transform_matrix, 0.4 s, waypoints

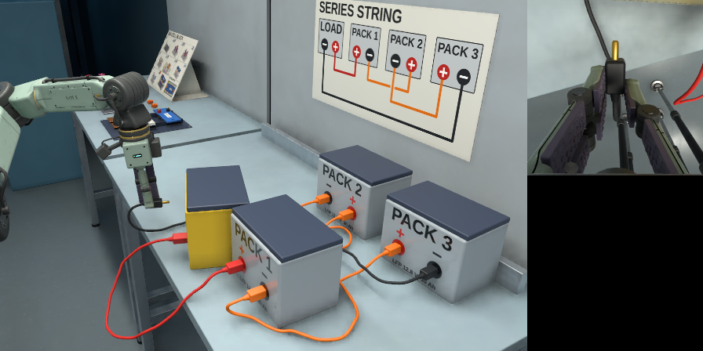R 549 95 99, 7 -1 -100, -19 -98 0, 17. Base. Camera 440 -851 577, 35 84 -42, 92 -38 0
matrix: 0.980 -0.187 0.069 0.549 -0.186 -0.982 -0.014 0.095 0.070 0.001 -0.998 0.099; gripper: 0.017
base: 0.000 0.000 0.000

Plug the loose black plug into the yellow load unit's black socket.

matrix: 0.971 -0.229 0.068 0.563 -0.229 -0.973 -0.017 0.079 0.070 0.001 -0.998 0.065; gripper: 0.009
